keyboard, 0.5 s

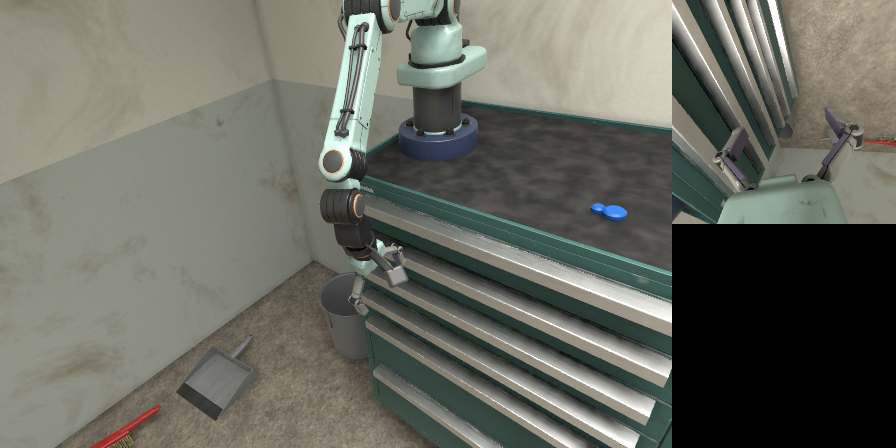R 7 481 514, 21 96 21, -68 29 -68, 92. Camera 1375, -8 55 83, 99 15 0

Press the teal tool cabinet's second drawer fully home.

esc
